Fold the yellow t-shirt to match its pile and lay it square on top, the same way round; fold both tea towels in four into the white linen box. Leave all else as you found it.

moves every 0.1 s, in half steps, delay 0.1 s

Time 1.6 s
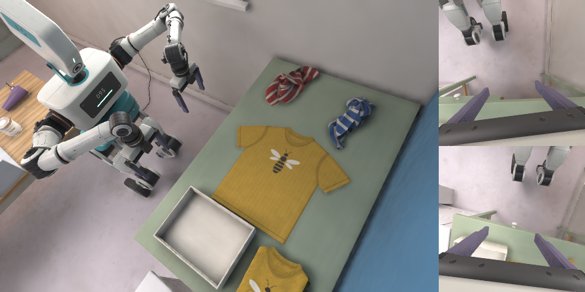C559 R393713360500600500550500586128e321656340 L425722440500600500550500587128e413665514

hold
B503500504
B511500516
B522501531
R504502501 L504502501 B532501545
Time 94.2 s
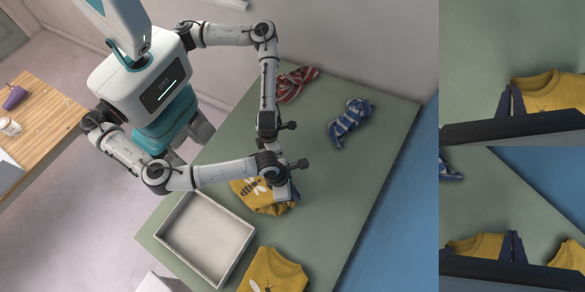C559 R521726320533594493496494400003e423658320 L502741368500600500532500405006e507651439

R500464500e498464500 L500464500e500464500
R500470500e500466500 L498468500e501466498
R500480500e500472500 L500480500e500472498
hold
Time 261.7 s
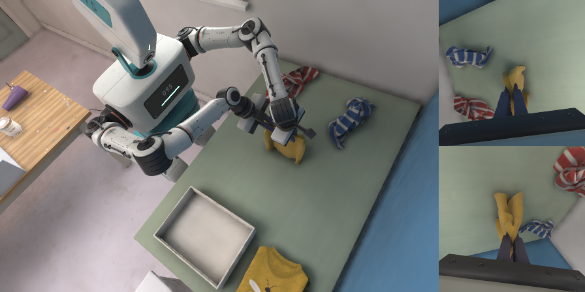C559 R512714378560580497555462575007e422643325 L523715371517596522443528423009e498644428

R476516467503500497500 L476516467499500502500
R476514467503500497500 L476514467497500503500
R479510472503500497500 L479512472
R485508479 L485508481498500500500
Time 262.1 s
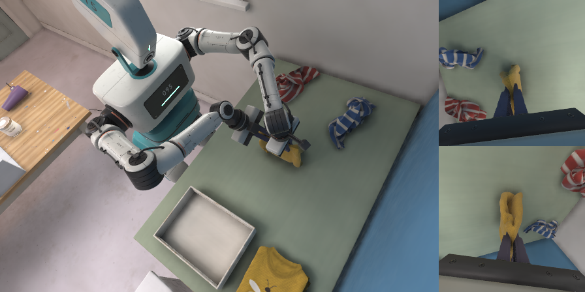C559 R507717371562579499554459573007e416645317 L517718363516596521442526423009e495647423

R491504490502502500500 L493502489
hold
L500500500
hold
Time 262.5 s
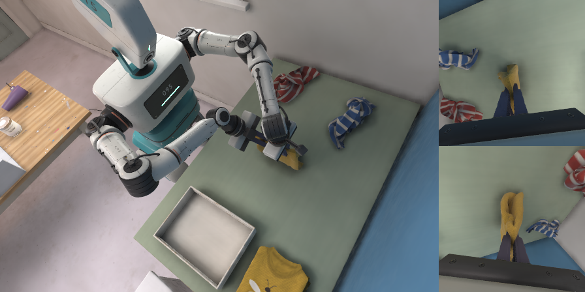C559 R506718369562578499554458573007e415646315 L516719361516597520442526422009e495647422

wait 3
R497504495 L496504493
R490510486501498498500 L490510486
R482516478503498497500 L483516479498500500500e489508482
R477520473 L479520472497500503500e485508479
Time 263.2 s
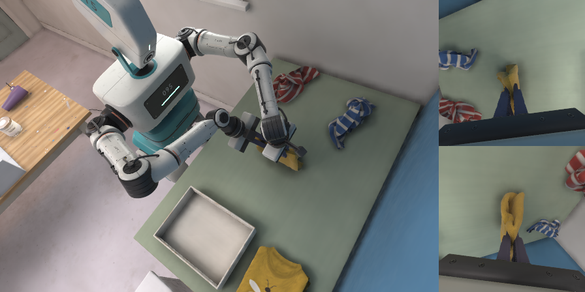C559 R504719367563578500553457573007e412647312 L514721359515597520442525422009e493649419

R479522472504500499500 L478522470
R479524472 L478524470498500500500
R477526473501500498500 L479524472496500501500
R479524472503500497500 L479524472
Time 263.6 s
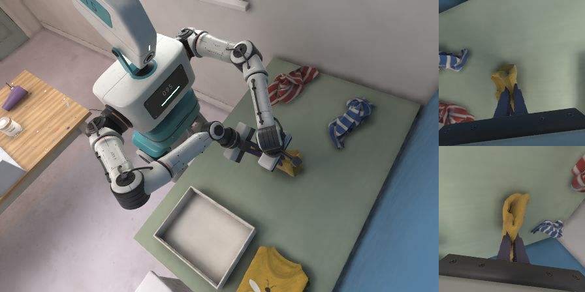C559 R499725360563577502553455572007e406651307 L510726353514597519442523422009e489652414

R479524472e470512478 L479524472497500503500
R479528472502500500500e473512482 L479526472497500503500
R481528474e475516483 L481528474495500503500
R481528474e473518482 L481528474495500503500
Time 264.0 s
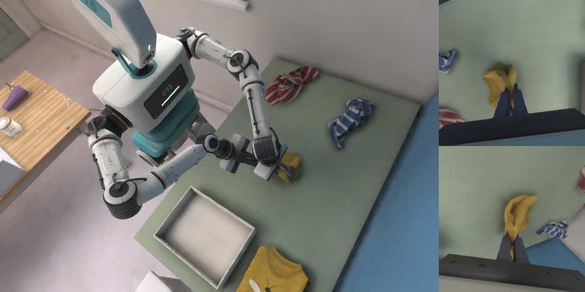C559 R495730354564577503552453571007e400654302 L505731347512598516442520421009e486657409

R479528474e473520484 L481526472495500503500
R479528474e474516486 L479530474495502503500
R482530476e476516487 L481530474493500504500
R482530476e474518486 L484530475493500504500
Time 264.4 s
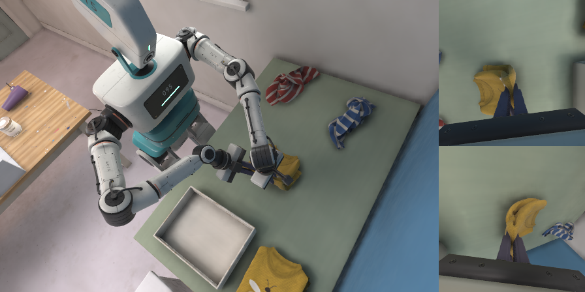C559 R490737348564576503552453571007e394658299 L501738341509599512441515421009e482662406

R481530474e474516488 L482530476495500503500
R480532478 L482530476495500503500
R485526481 L485526481495500503500
R490516486 L490518486
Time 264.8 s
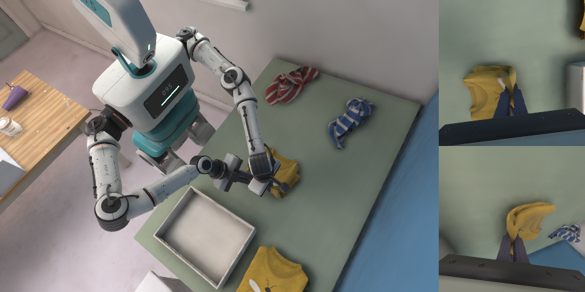C559 R486743343564576503552453571007e390662297 L497745336506599508441510420009e478667403

R494510493 L496508493498500500500
hold
L502500500
hold
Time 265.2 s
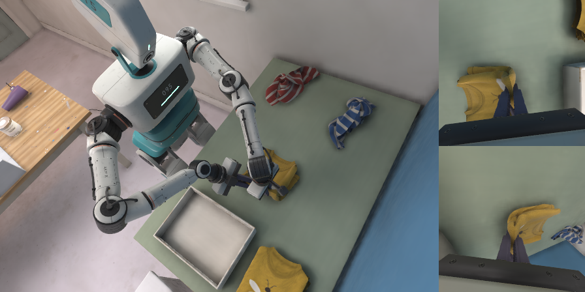C559 R485745342564577503552453571007e389663297 L496746334506600507441509420009e477668402

hold
L500500500
L500500500500500500497
L500500500500500500505
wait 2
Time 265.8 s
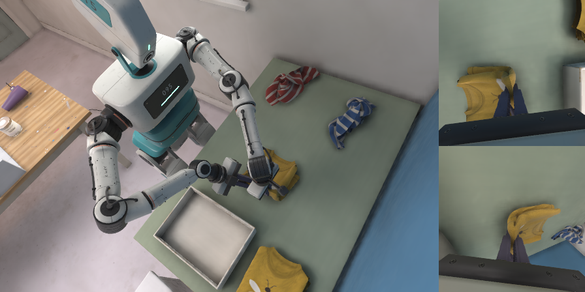C559 R485745342564577503552453571007e389663297 L496746334506600507441509420008e477668402

L500500500500500500510
L500500500500500500506
hold
hold
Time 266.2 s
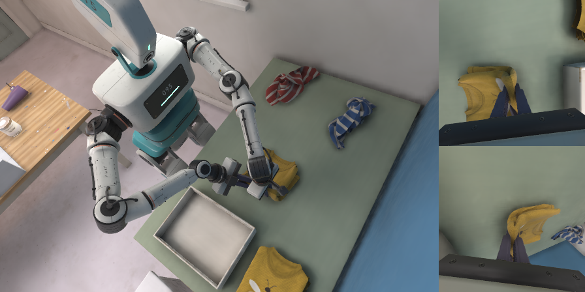C559 R485745342564577503552453571007e389663297 L496746334506600507441509420018e477668402

L500500500500500500496
hold
L500500500500500500509
hold
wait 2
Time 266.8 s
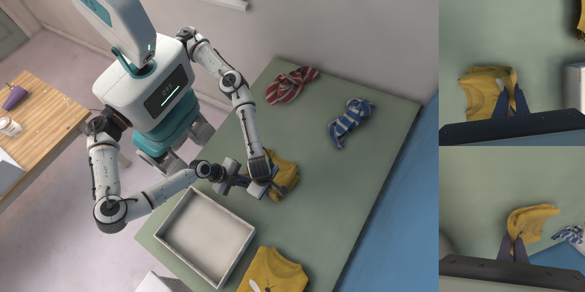C559 R485745342564577503552453571007e389663297 L496746334506600507441509420020e477668402

L500500500500500500506
L500498500
L500492500
L502478500
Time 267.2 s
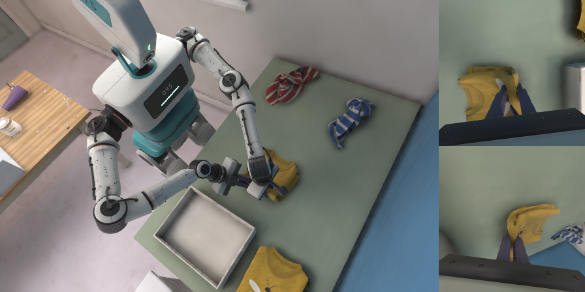C559 R485745342564577503552453571007e389663297 L496746334506600507441509420029e478667403

L502462500
L500450502
L501442504
L500442502
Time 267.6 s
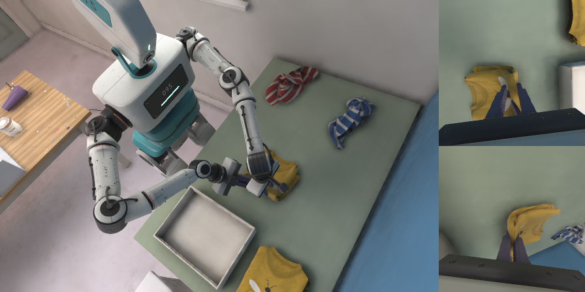C559 R485745342564577503552453571007e389663297 L496737335506600507441509420029e479661404

L503448503498500500507
L505460505494502499500e524462523
R500498500500500500510 L507470511491504496513
R500498500500500500508 L508476515488504495500
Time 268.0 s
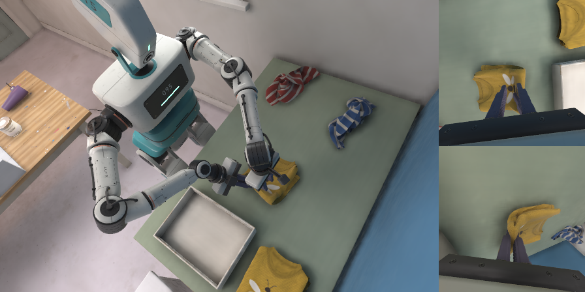C559 R485745342564577503552453571007e389663297 L497726335507600503440507420039e484653409

R500498500500500500517 L508478517486504495507
L511482518485506496500
R500498500500500500509 L511486520484506494506
R500498498 L511488518488504493500
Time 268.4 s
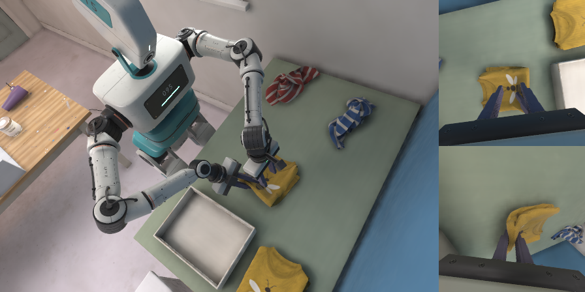C559 R485745342564577503552453571016e389663297 L499722339512599492437501422055e494647421

R497498495496500501511 L510490514490504494505
R491500488495502503500 L511490510492504494500
R486498483495500505500 L511490510492504494506
R480498476495500505500 L511492510492502494500
